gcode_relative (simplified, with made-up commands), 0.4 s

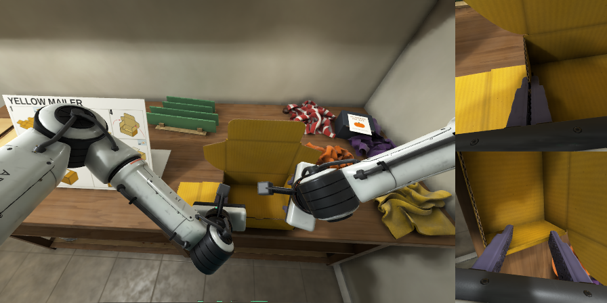R 380 -179 75, 44 -14 -89, 85 -27 46, 61. L 412 16 21, 74 -4 -67, -6 -100 0, 3. Base. Head 0 49. Camera 147 0 534, 66 0 -75, 0 -100 0

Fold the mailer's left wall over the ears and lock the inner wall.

T1 G91 G1 X0.9 Y6.1 Z5.2
T2 G91 G1 X0.0 Y0.0 Z0.0 A0.0 B0.0 C0.0 S0.0
